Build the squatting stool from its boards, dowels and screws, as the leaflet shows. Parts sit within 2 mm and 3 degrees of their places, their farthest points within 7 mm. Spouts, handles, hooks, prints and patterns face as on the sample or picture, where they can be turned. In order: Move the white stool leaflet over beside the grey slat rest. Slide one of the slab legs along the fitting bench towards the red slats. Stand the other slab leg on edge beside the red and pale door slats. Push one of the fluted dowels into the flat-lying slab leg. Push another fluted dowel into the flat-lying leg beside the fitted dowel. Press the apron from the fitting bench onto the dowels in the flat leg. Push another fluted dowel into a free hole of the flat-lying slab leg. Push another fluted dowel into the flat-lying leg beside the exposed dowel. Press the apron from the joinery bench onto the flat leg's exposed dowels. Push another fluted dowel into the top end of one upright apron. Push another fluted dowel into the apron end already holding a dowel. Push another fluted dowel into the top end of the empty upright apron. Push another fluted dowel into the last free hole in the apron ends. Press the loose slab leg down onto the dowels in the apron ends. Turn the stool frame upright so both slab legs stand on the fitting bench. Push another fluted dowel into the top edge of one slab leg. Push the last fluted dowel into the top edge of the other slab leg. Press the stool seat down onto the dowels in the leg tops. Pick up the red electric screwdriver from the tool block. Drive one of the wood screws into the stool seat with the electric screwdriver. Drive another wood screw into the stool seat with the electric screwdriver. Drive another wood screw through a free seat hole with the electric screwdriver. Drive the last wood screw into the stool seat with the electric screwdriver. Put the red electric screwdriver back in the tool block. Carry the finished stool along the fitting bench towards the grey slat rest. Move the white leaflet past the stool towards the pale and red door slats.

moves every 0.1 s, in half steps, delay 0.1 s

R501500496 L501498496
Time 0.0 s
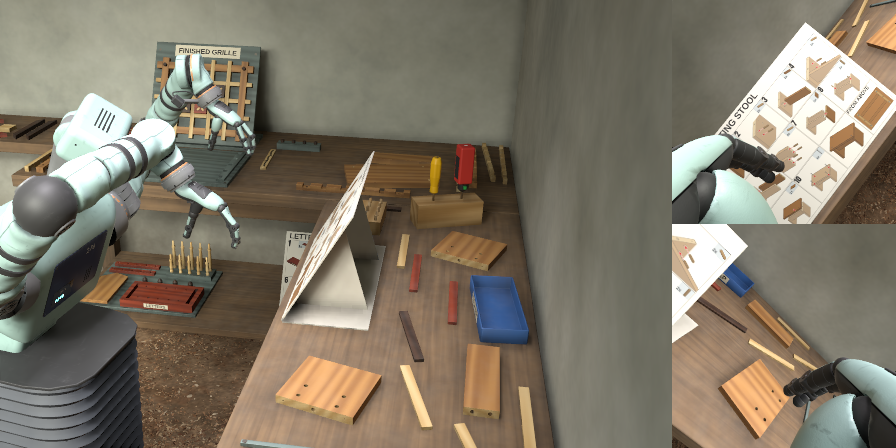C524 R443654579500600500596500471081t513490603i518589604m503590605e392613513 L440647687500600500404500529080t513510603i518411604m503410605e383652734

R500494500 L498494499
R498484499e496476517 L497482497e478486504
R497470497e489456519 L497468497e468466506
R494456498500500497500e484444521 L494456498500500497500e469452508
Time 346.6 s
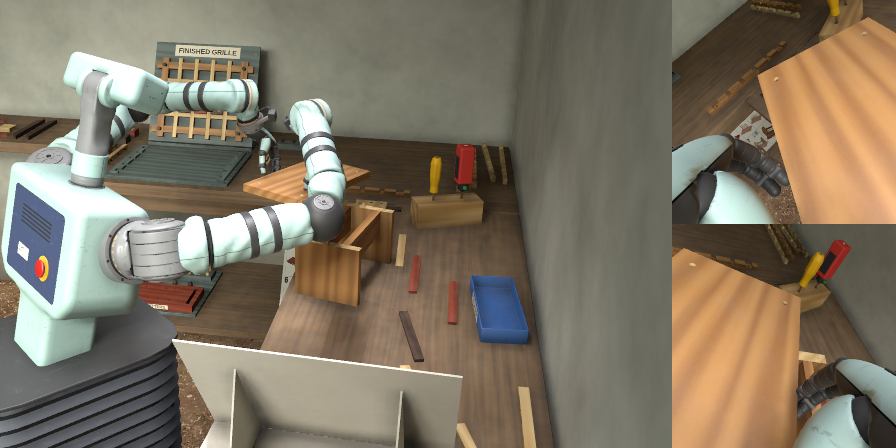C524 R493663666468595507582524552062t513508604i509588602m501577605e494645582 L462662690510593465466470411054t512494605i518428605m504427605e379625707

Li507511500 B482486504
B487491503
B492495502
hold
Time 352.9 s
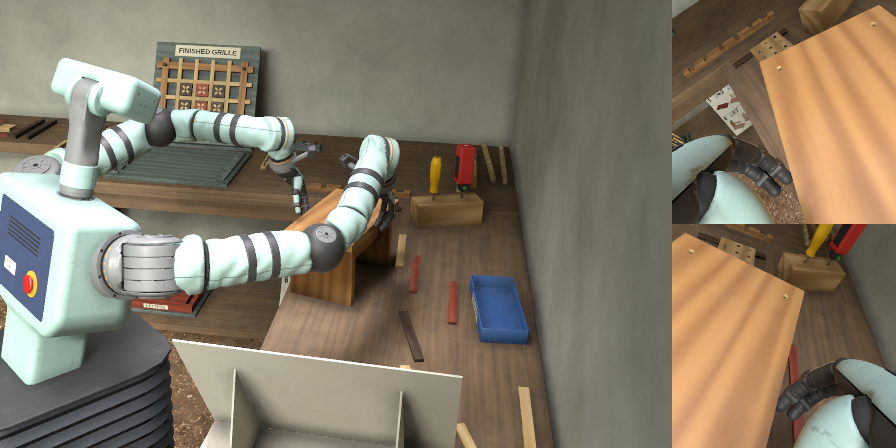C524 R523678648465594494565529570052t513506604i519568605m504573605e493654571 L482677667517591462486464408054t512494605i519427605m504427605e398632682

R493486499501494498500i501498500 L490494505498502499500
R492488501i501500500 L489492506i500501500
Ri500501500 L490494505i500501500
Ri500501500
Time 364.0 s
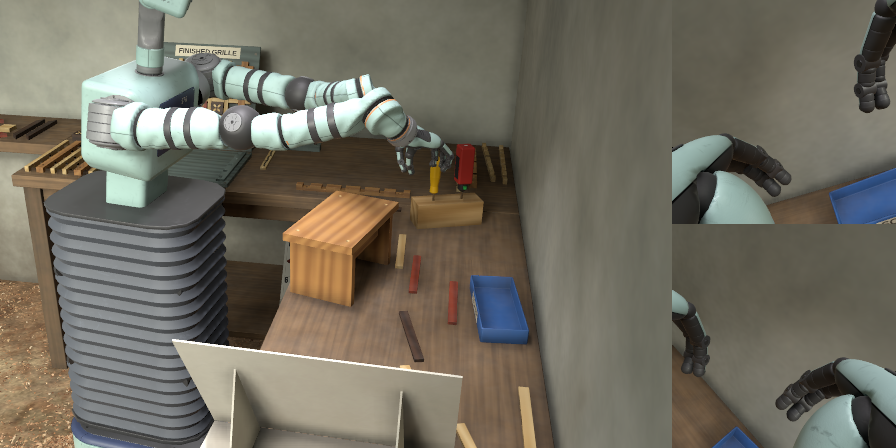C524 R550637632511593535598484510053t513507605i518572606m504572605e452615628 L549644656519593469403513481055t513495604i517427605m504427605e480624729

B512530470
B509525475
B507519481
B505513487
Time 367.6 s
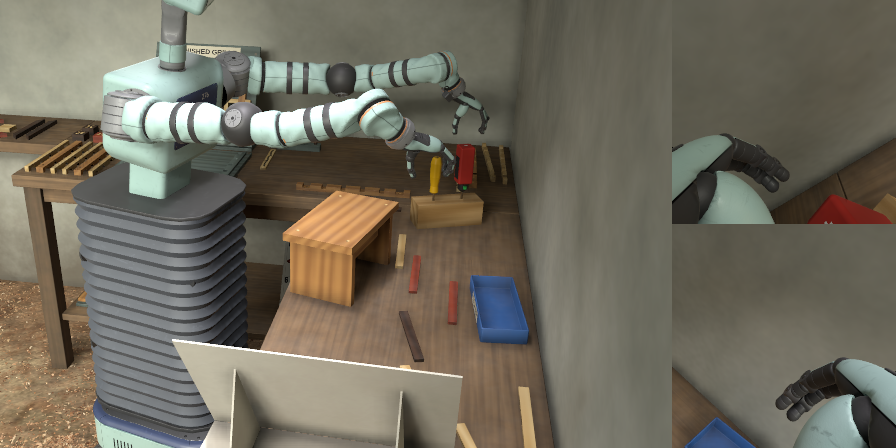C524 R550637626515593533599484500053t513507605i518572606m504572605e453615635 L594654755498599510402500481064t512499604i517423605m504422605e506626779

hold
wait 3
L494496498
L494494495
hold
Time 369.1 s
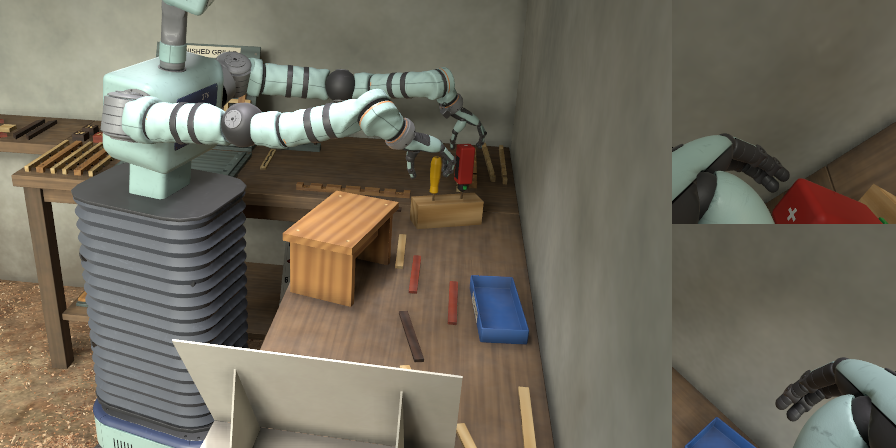C524 R550637626515593533599484500053t513507605i518572606m504572605e453615634 L593666754498599510402500481064t512499604i517423605m504422605e506631782

L496536499
L494528500
L494520500
L496510499
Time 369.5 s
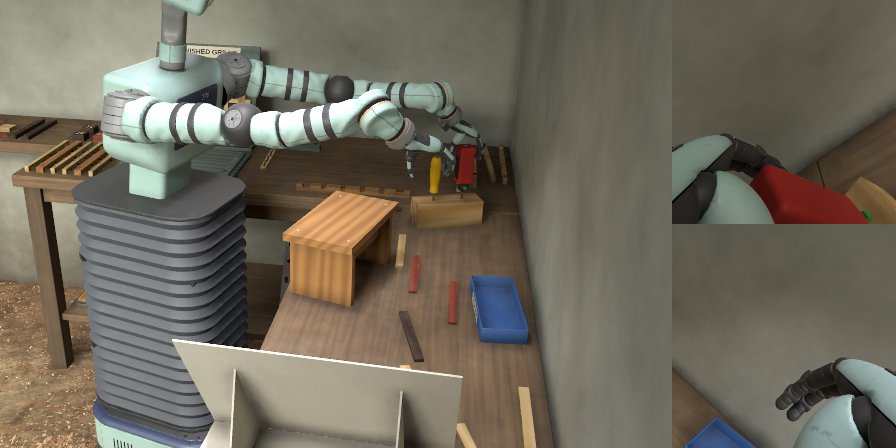C524 R550637626515593533599484500053t513507605i518572606m504572605e453615634 L593674754498599510402500481064t512499604i517423605m504422605e505635782

L496500499
hold
Lt500496500i500502500m500503500
Lt500494500i500505500m500505500
Lm500505500
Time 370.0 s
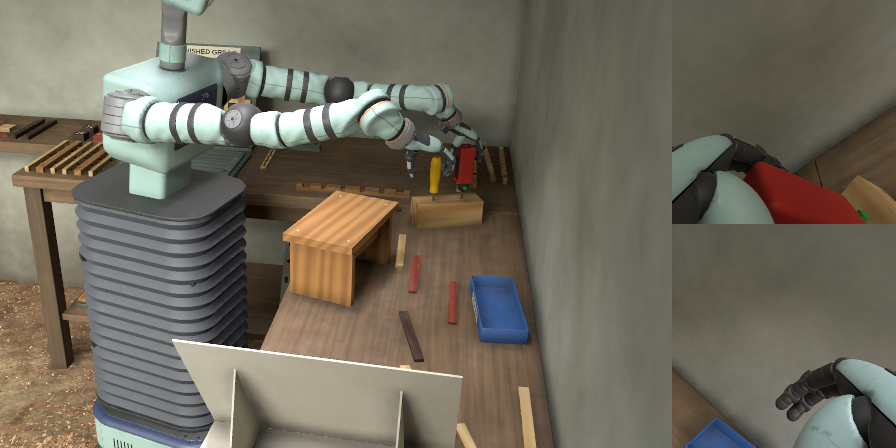C524 R550637626515593533599484500053t513507605i518572606m504572605e453615634 L593675754498599510402500481063t512498604i517423605m504423605e505636782

Lt500495500i500505500m500505500
Lt500495500i500505500m500505500
Lt500495500i500505500m500505500
Lt500495500i500505500m500505500
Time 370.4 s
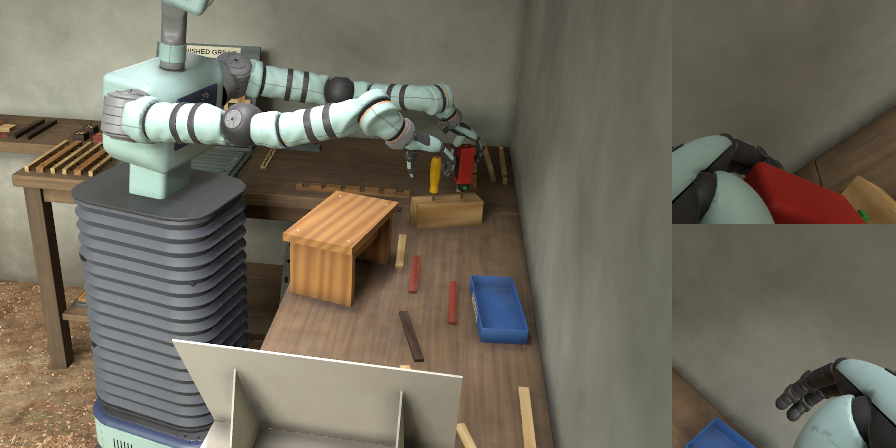C524 R550637626515593533599484500053t513507605i518572606m504572605e453615634 L593675754498599510402500481050t513492604i517429605m504429605e505636782

Lt500496500i500505500m500505500
Lt500496500i500505500m500505500
Lt500496500i500505500m500505500
Lt501500500i500501500m499500500
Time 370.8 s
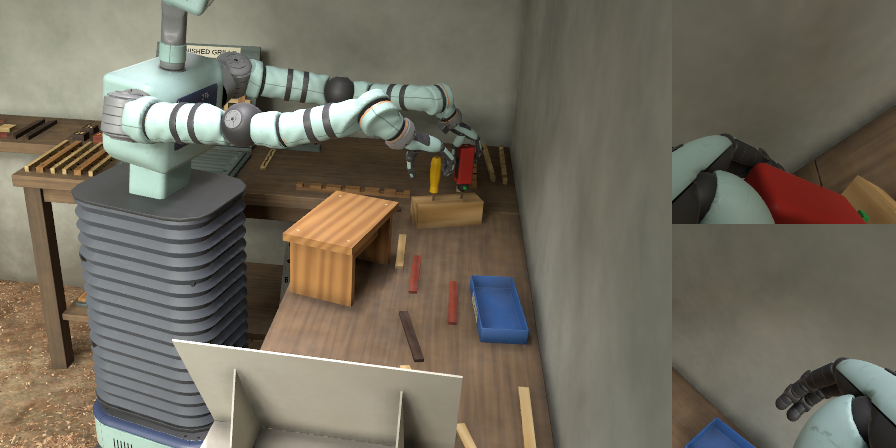C524 R550637626515593533599484500053t513507605i518572606m504572605e453615634 L593675754498599510402500481040t513488604i517435605m504435605e505636782

Lt500495500i500502500m500501500
Lt500490499i500505499m500502499
Lt500488498i500507499m500503499
Lm500504499
Lt501488498i500509499m500505499
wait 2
L494484500
L494470500
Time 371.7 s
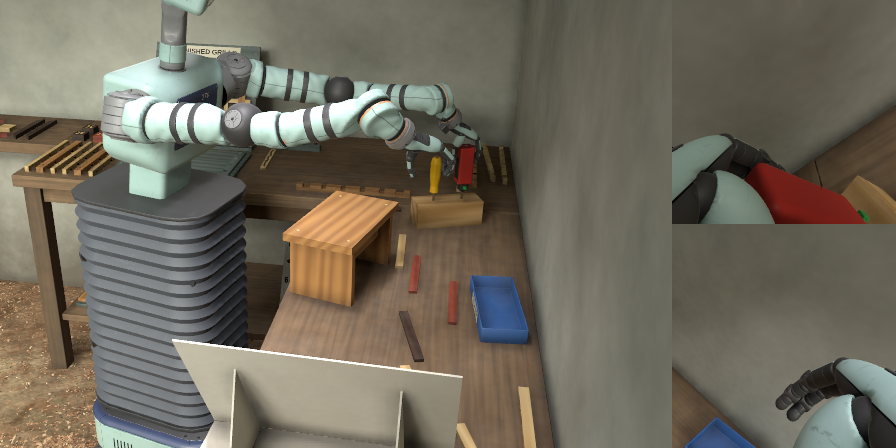C524 R550637626515593533599484500053t513507605i518572606m504572605e453615634 L593675754498599510402500481037t513486604i518436606m503436605e505636782

L496452499498498499500
L494438500
L493436502500500500500
L494436500
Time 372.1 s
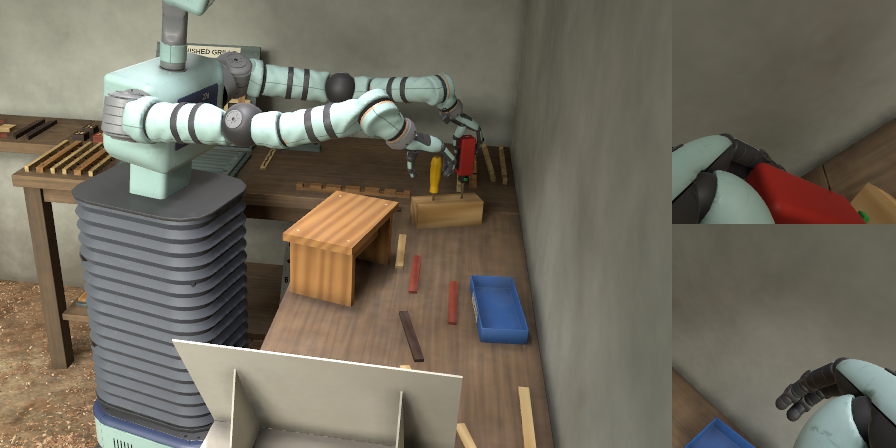C524 R550637626515593533599484500053t513507605i518572606m504572605e453615634 L593667754498600510402500480037t513486604i518436606m503436605e505632782

L494432500
L489428504
L461432514e498482533
L431440527e489496570
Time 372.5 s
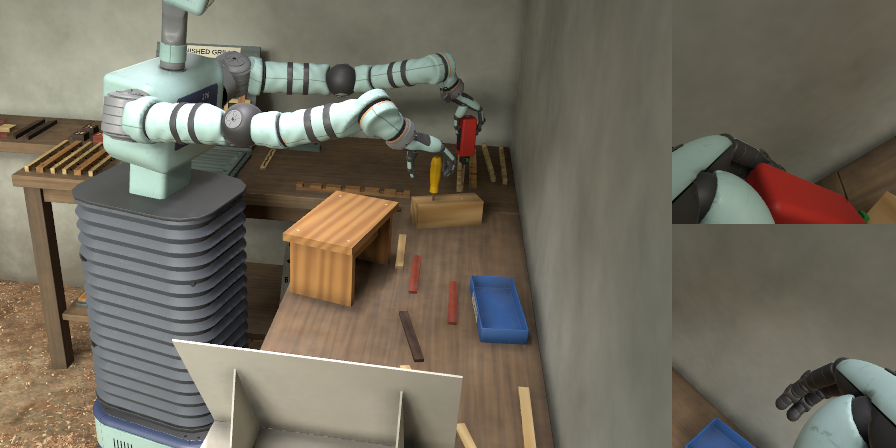C524 R550637626515593533599484500053t513507605i518572606m504572605e453615634 L593653755498600510402500480037t513486604i518436606m503436605e506626782

L413448533e483500581
L406456532
L401468525500498503500
L398476517500496503500
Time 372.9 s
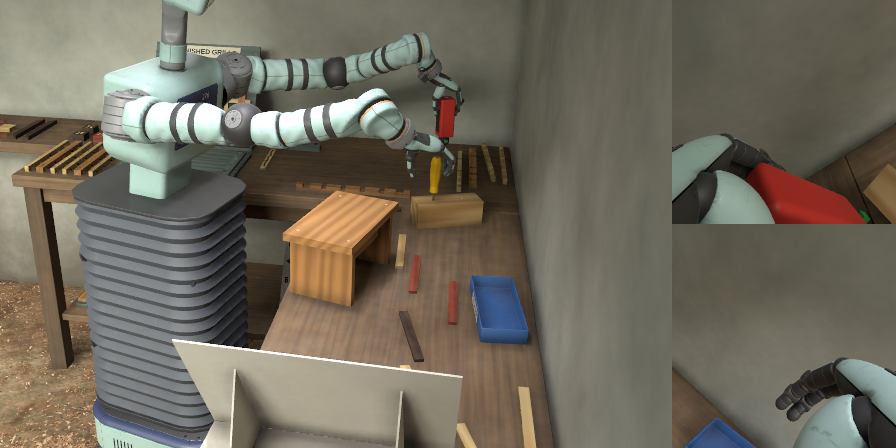C524 R550637627515593533599484500053t513507605i518572606m504572605e452615634 L576642761499600510402501480037t513486604i518436606m503436605e502626800

L397486508500496503500
L395492504500496503500
L393496505500496503500
L394498503500496503500
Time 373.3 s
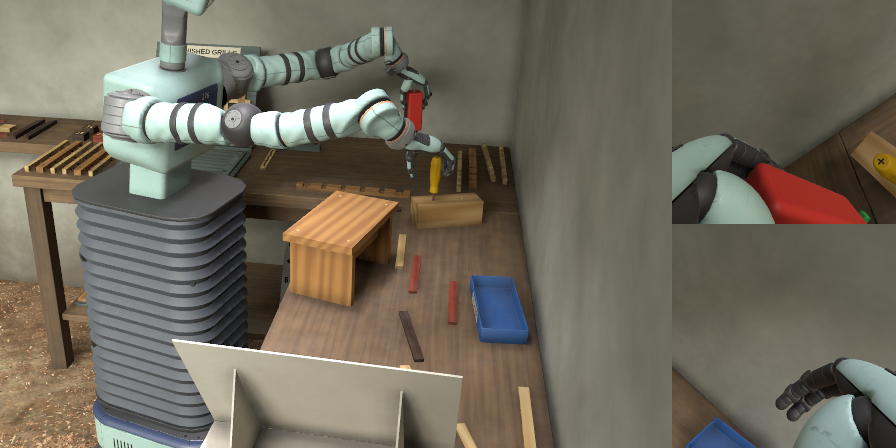C524 R550637626515593533599484500053t513507605i518572606m504572605e453615634 L554640764499600510402501478037t513486604i518436606m503436605e495621815

L395504496499494504500
L400514490499494504500
L415536476500494503500
L434558463500494503500
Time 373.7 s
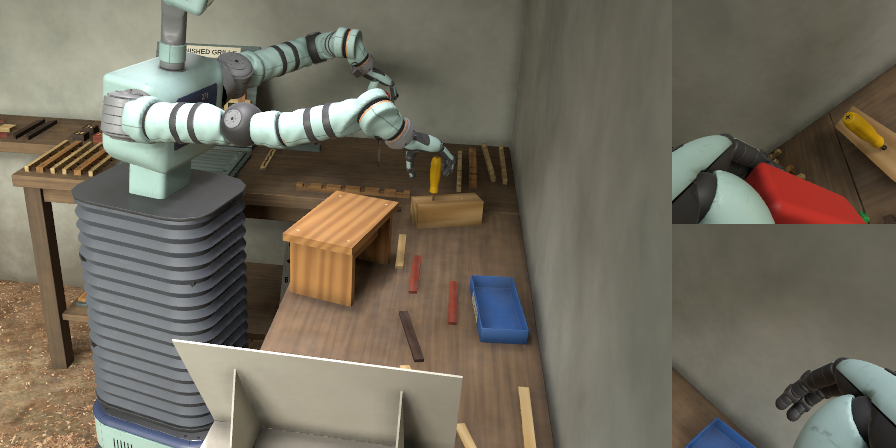C524 R550637627515593533599484500053t513507605i518572606m504572605e453615634 L531642763498600510403501475037t513486604i518436606m503436605e487612824

L455568466499494502500e523530477
L474564478e519540482
L485548490
L493530496
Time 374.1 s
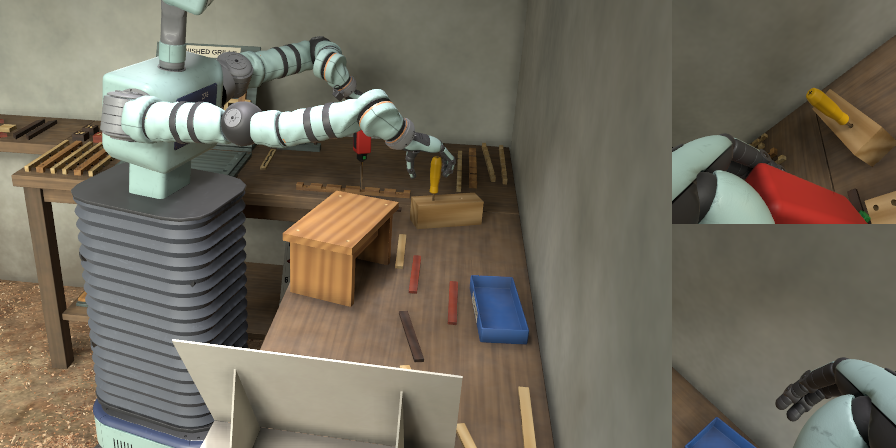C524 R550637626515593533599484499053t513507605i518572606m504572605e453615635 L522656757498600510404501471037t513486604i518436606m503436605e491617820

L496512499
Lt499488498
hold
hold
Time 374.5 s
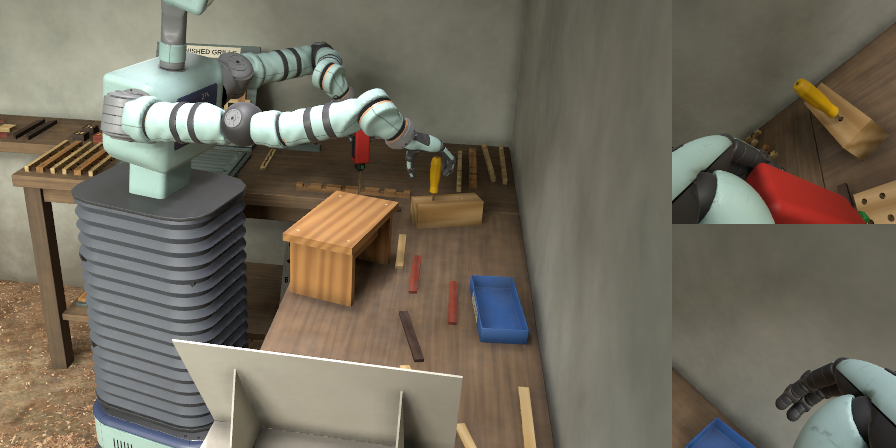C524 R550637627515593533599484500053t513507605i518572606m504572605e453615635 L521661757497600509404500471037t513486604i518436606m503436605e491620820

hold
hold
hold
L498494499
hold
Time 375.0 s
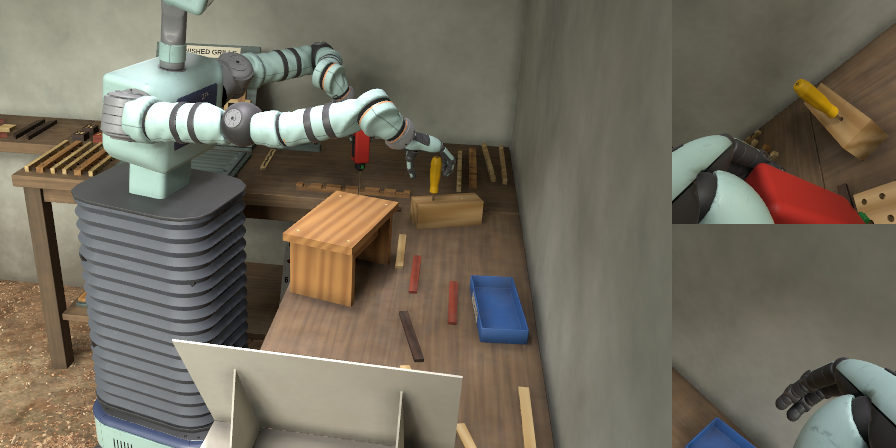C524 R550637626515593533599484500053t513507605i518572606m504572605e453615635 L521661757497600509404500471037t512486604i518436606m503436605e491620820

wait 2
L497496500
L497498500
L497502500t501488498
L499504502
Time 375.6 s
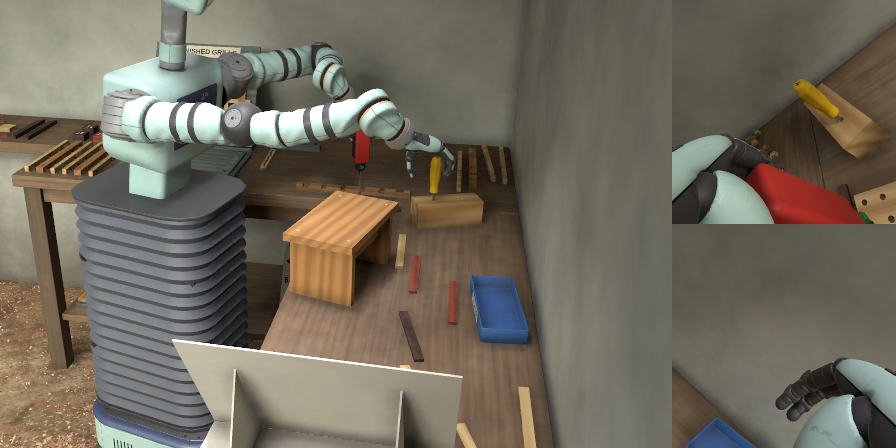C524 R550637626515593533599484500053t513507605i518572606m504572605e453615635 L521661757497600509404500471037t512486604i518436606m503436605e491620820

L499504502
L497504500
L496504499
L496502499
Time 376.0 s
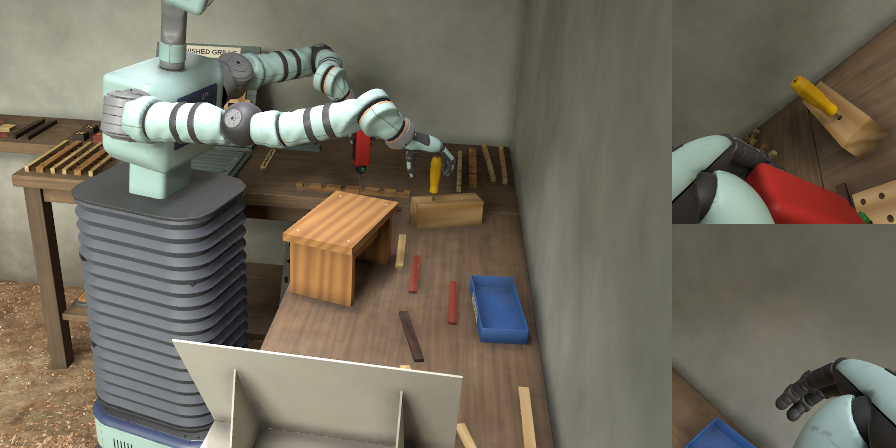C524 R550637626515593533599484500053t513507605i518572606m504572605e453615635 L522664757497600509404500471037t512486604i518436606m503436605e491621821

L497502500
L497502500
L497502500
L498504499
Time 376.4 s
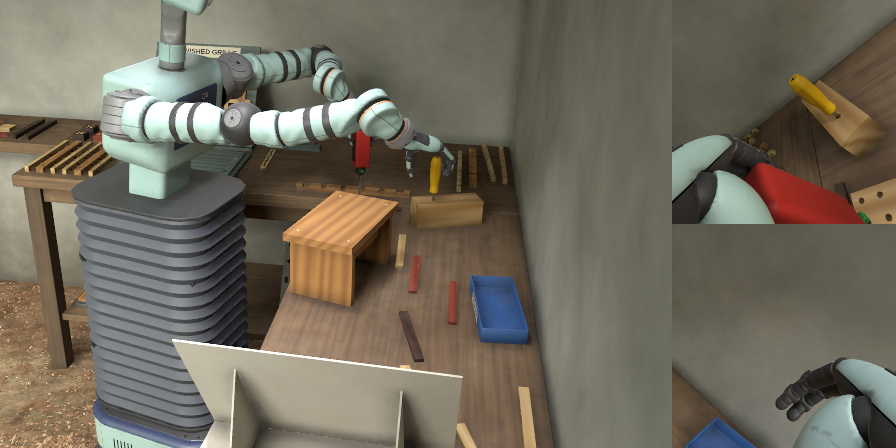C524 R550637626515593533599484500053t513507605i518572606m504572605e453615635 L521665757498600509404500471037t512486604i518437606m503436605e491622821

hold
L497500500
hold
hold
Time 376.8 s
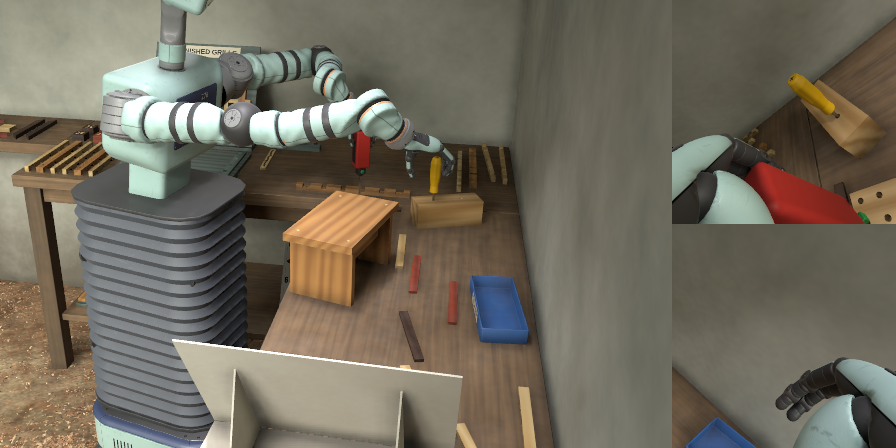C524 R550637626515593533599484500053t513507605i518572606m504572605e453615635 L522665757498600509404500471037t512486604i518437606m503436605e491622821

hold
hold
hold
hold
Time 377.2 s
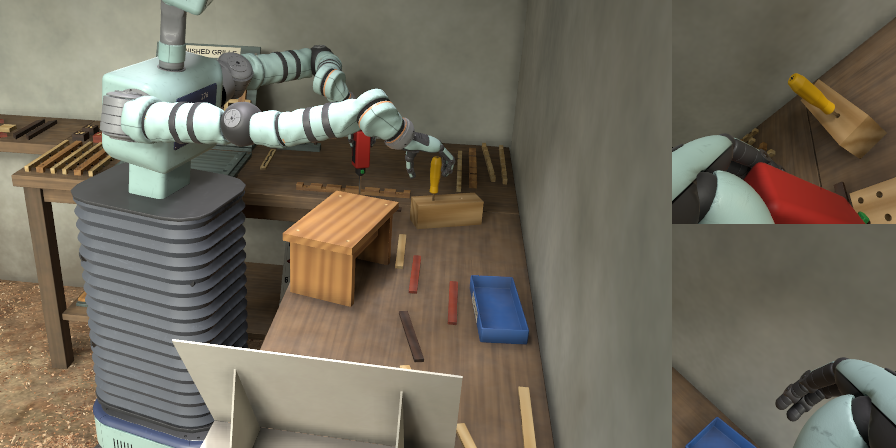C524 R550637626515593533599484500053t513507605i518572606m504572605e453615635 L521665757498600509404500471037t512486604i518437606m503436605e491622821

Lt502488498i499508498m501504499
hold
hold
hold
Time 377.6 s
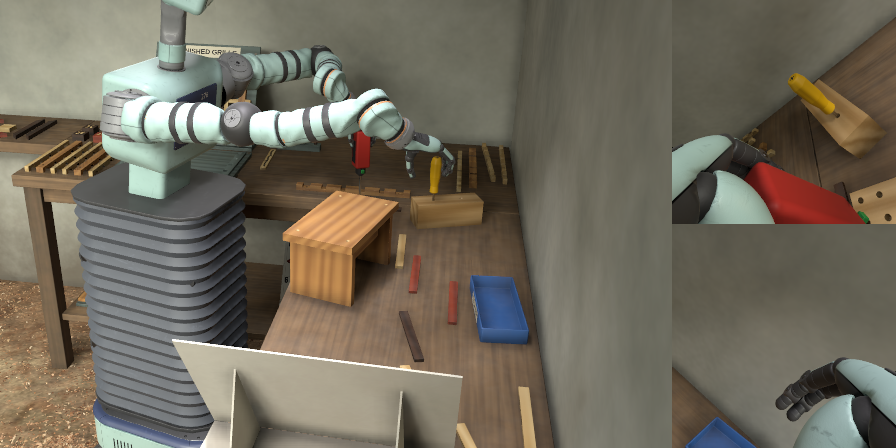C524 R550637626515593533599484500053t513507605i518572606m504572605e453615635 L521665757498600509404500471037t513486604i517437605m504436605e491622821

hold
hold
hold
hold
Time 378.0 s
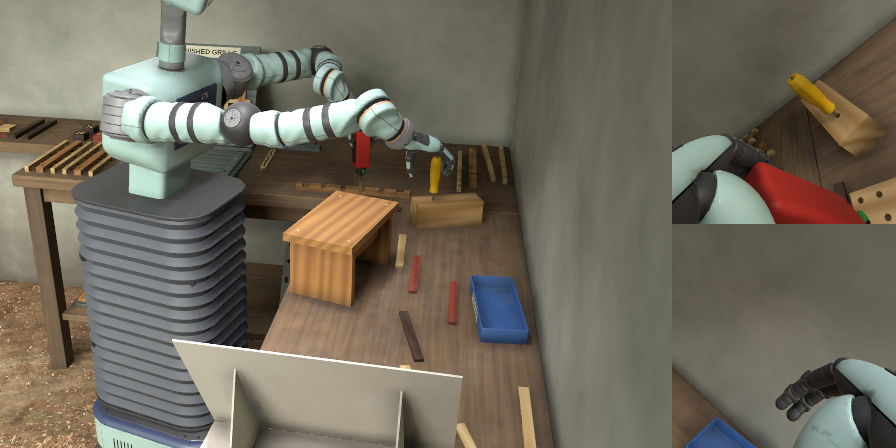C524 R550637626515593533599484500053t513507605i518572606m504572605e453615635 L521665757497600509404500471037t514486604i517437605m504436605e491622821

hold
Lt499488498
hold
hold
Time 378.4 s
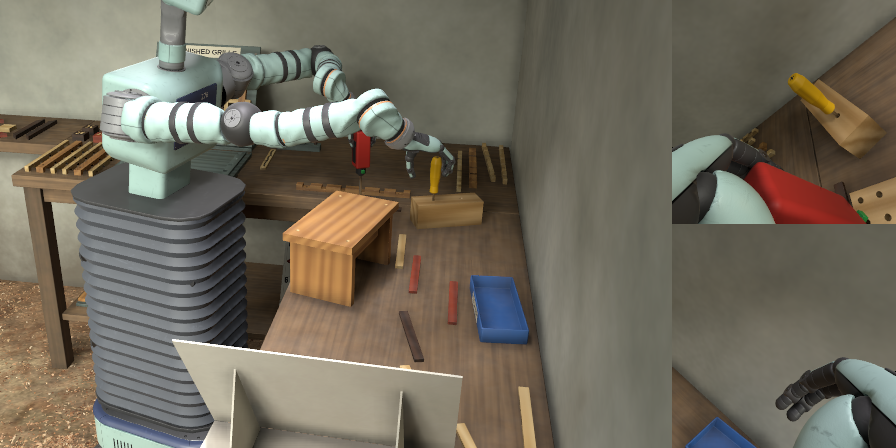C524 R550637626515593533599484500053t513507605i518572606m504572605e453615635 L521665757497600509404500471037t514486604i517437605m504436605e491622821

hold
hold
hold
hold
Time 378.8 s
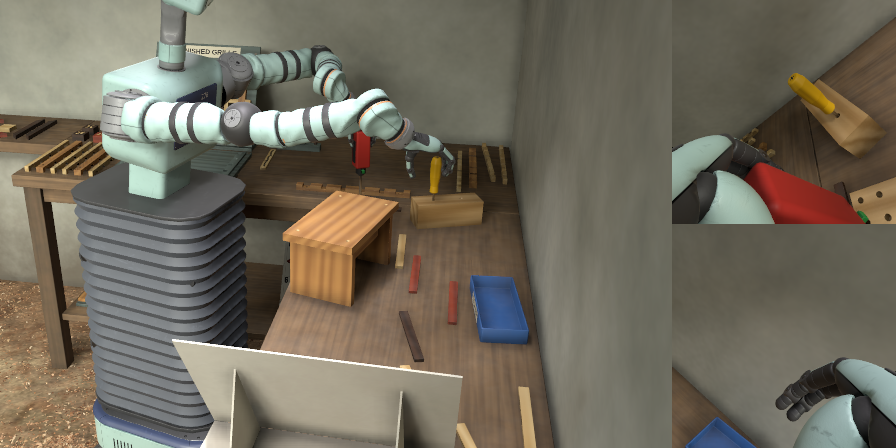C524 R550637626515593533599484500053t513507605i518572606m504572605e453615635 L521665757497600509404500471037t513486604i517437605m504436605e491622821

R484498497 L497488500
R468498491 L497476500
R446498480 L497462497
R423498470 L495452496
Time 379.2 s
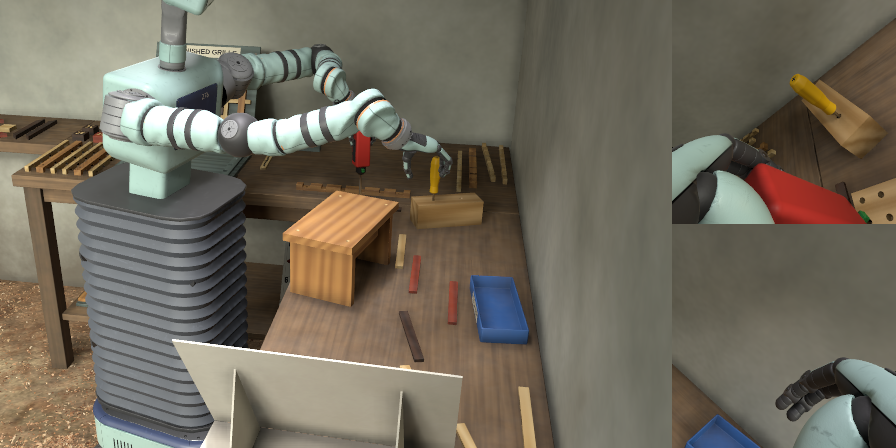C524 R547637626515593533599484499053t513507605i518572606m504572605e450622630 L522664757497600509404500471037t513487604i517437605m504436605e491621821

R407498464 L494446498
R402498463 L494444495
R402498463 L494438473500508500500
R402498463 L494434449500516500500e524466460
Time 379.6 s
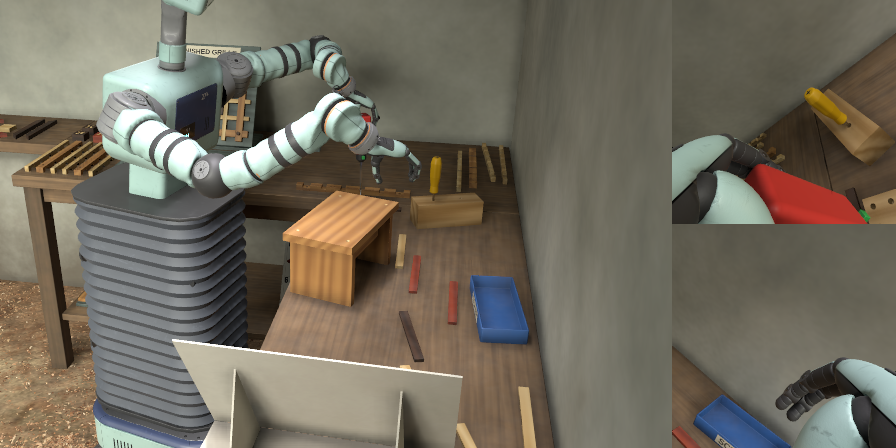C524 R529638618516593532599483499053t513507605i518572606m504572605e437638615 L521653757497600509404500471037t513487604i517437605m504436605e491614820

R404500461 L492438430500522500500e529458446
R404498458 L489442416500528500500
R404496458 L485442410501530498500
R404498461e463506478 L485446410500530500500e528476426
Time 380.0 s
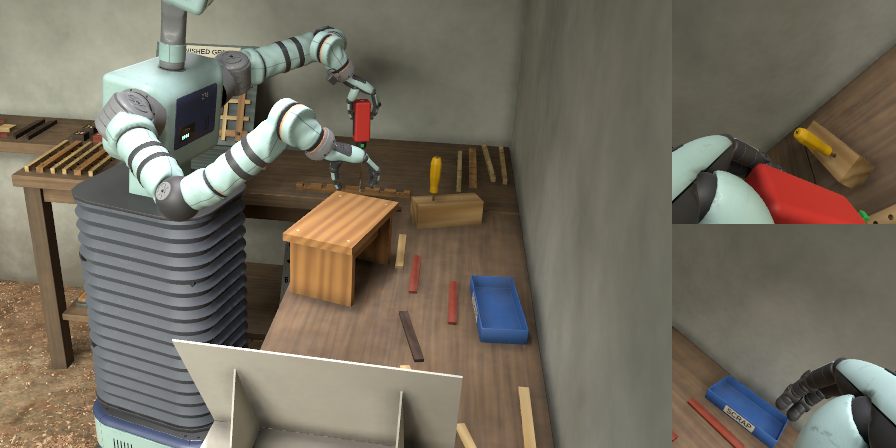C524 R508638610516593532599483499053t513507605i518572606m504572605e421645604 L520640742499600510401500487037t512486604i517437605m504436605e496606809

R402498463e424512471 L487446412498530499500
R404500464e408502465 L488446413498530499500
R411500465e423502476 L487448412500530500500
R421494469e438500486 L488448410498530499500
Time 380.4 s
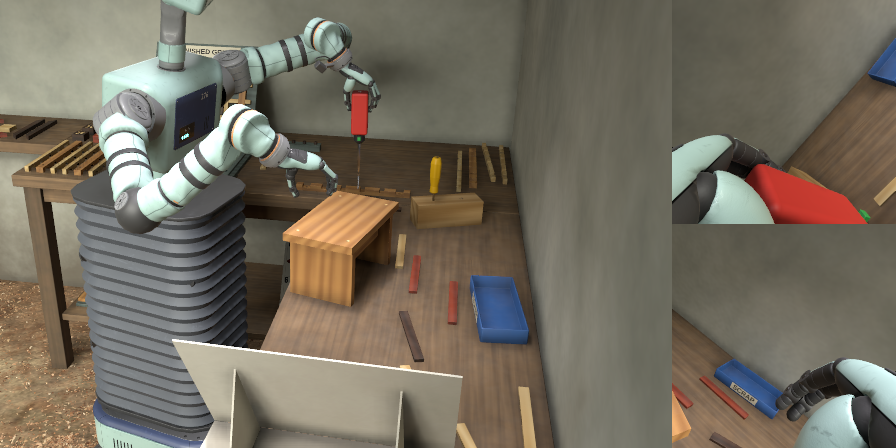C524 R487639601516593533599484499053t513507605i518572606m504572605e402648597 L518629722501599511401500510037t512486604i517437605m504436605e502602792

R443496477 L488456410498530499500
R465496488 L489460409497530500500
R484496497 L491464407497532500500
L489470406498534499500
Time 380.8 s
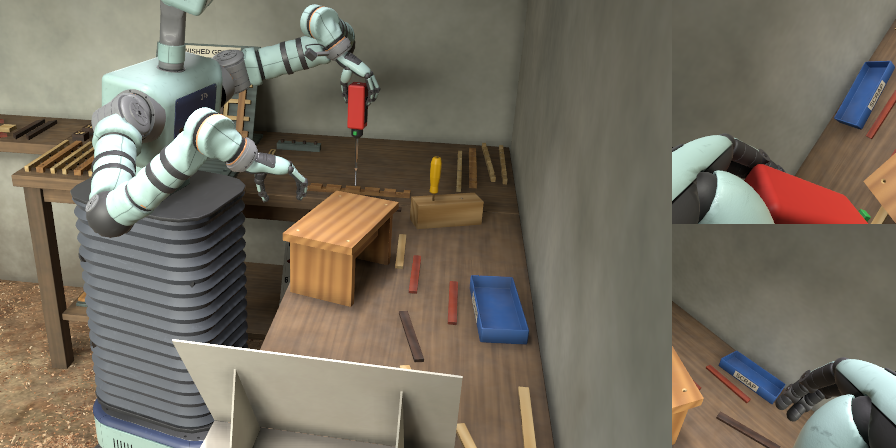C524 R475639596516593533599484499053t513507605i518572606m504572605e391649595 L515619701503599510406500533037t512486604i517437605m504436605e504601774

R499496502 L488478404498534499500e492532403
L488482404498532499500e485538402
L488488404498532499500e476538402
L486494403498534499500
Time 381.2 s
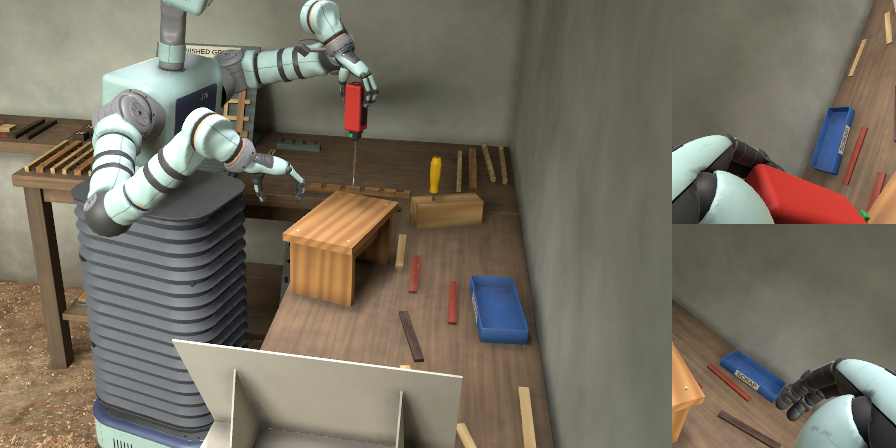C524 R474639596515593533599484499053t513507605i518572606m504572605e391648595 L513614678506599509417499556037t512486604i517437605m504436605e502606752

L488496402497534500500
L489496403496534499500
L489498403497534497500
L489500406498532499500
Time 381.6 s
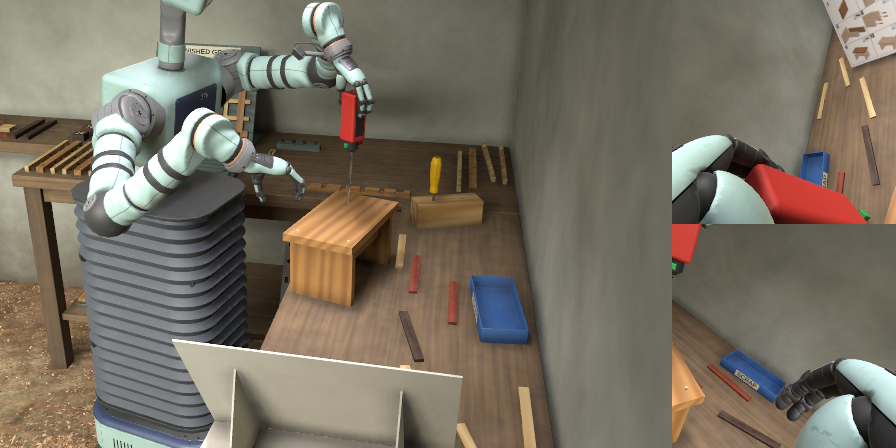C524 R474639596515593533599484499053t513507605i518572606m504572605e391648595 L511614655507599508435499576037t512486604i517437605m504436605e493609733

L490508417497530497500
L491518434496524499500
L496524465496514499500
L501524493
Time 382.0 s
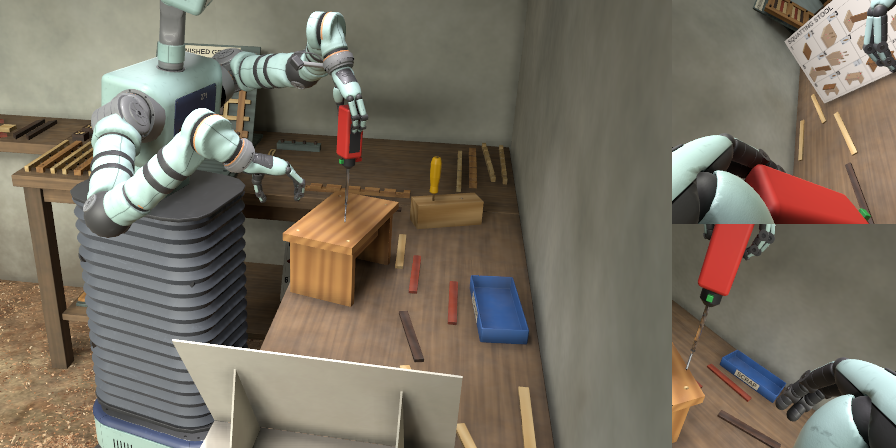C524 R474639595515593533599484499053t513507605i518572606m504572605e391648595 L508617635509599506453499588037t512486604i517437605m504436605e481605719

L503512505
L502500507
hold
hold
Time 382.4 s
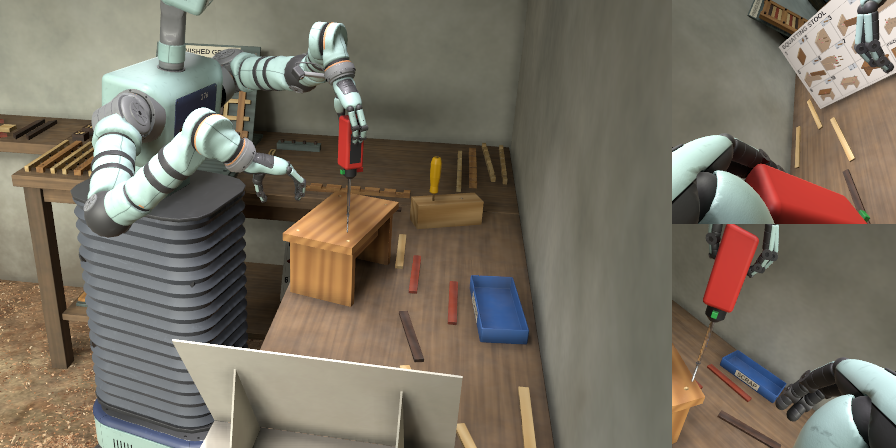C524 R475639596515593533599484500053t513507605i518572606m504572605e391648595 L509620634509599504455500589037t512486604i517437605m504436605e481608719

hold
hold
L498496509
L498496511
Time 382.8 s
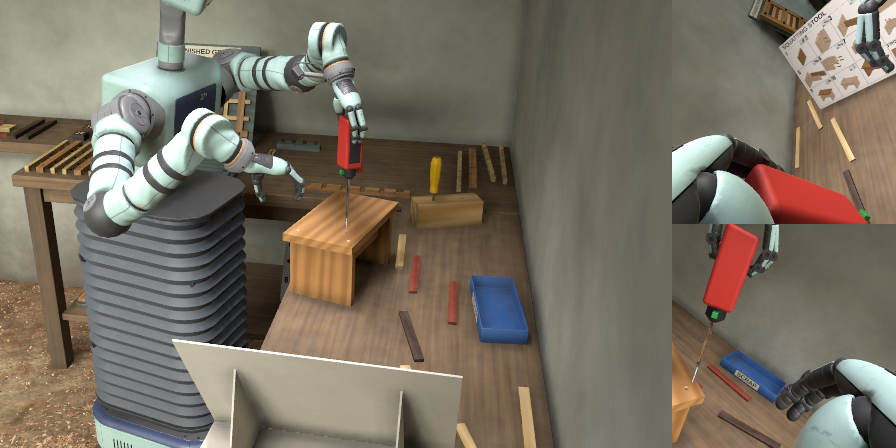C524 R474639596515593533599484499053t513507605i518572606m504572605e391648595 L509620634509599504455500589037t512486604i517437605m504436605e481608719

R500496503 L499496510
hold
hold
L496502507
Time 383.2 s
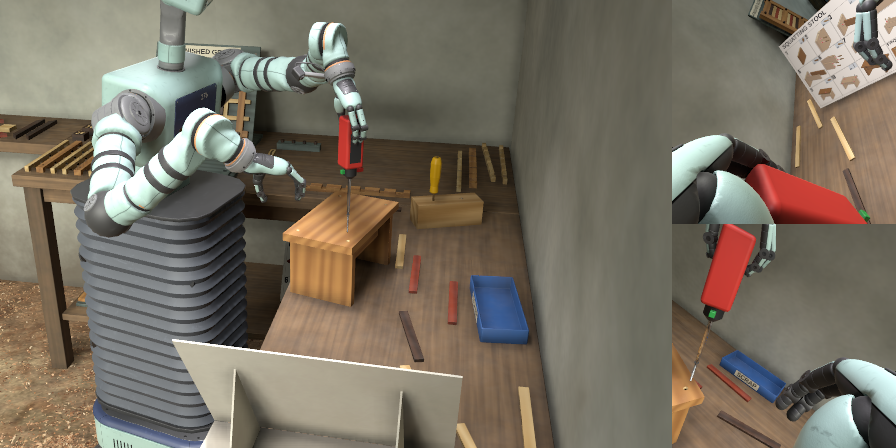C524 R475639596515593533599484499053t513507605i518572606m504572605e391648595 L509621635509599504455500589037t512486604i517437605m504436605e482608719

L498510509
L501516511t501487498i501507499m499504499
L501518511
L499516507
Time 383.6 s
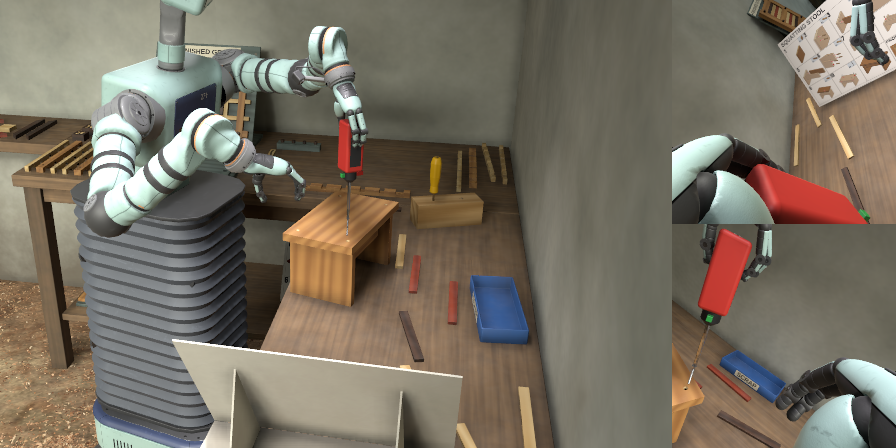C524 R475639595515593533599484499053t513507605i518572606m504572605e391648595 L509624635509599504455500589037t512486604i517437605m504436605e484611721

L498512506
L496506505
L499502504
L499500504
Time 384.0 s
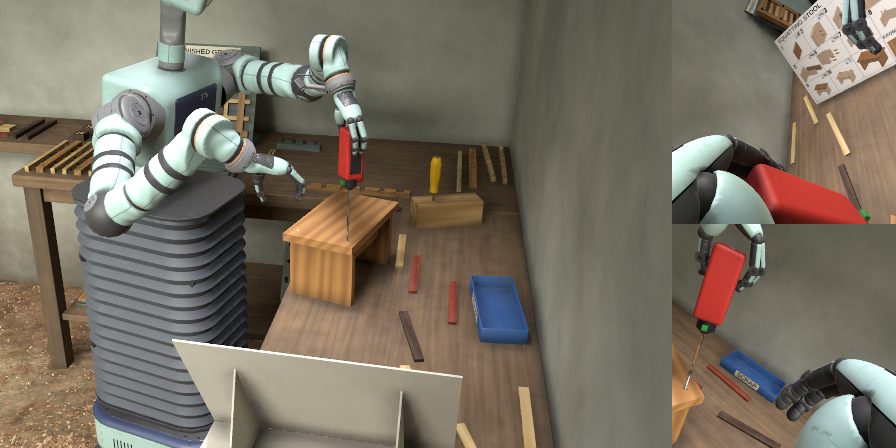C524 R475639595515593533599484499053t513507605i518572606m504572605e391648595 L509627636509599504455500589037t513486604i518437605m503436605e485614721

hold
hold
hold
L496500505
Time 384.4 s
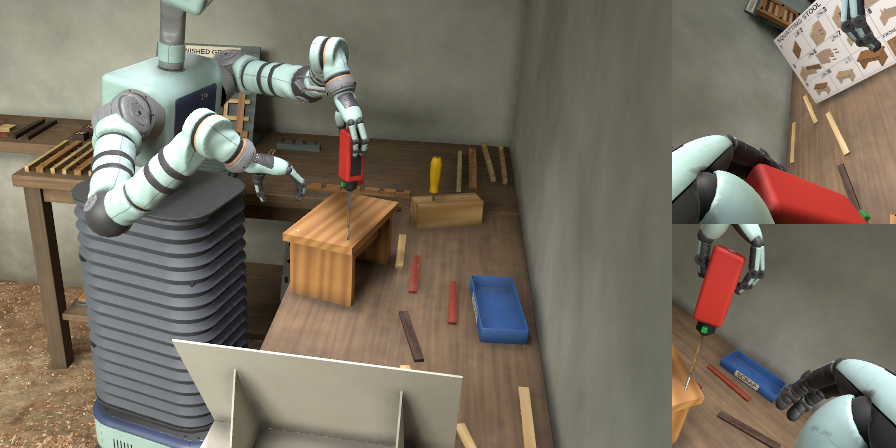C524 R475639595515593533599484499053t513507605i518572606m504572605e391648595 L510628636509599504455500589037t513486604i518437605m503436605e485615722

L496508505
L498512506
L498510506
L499506504
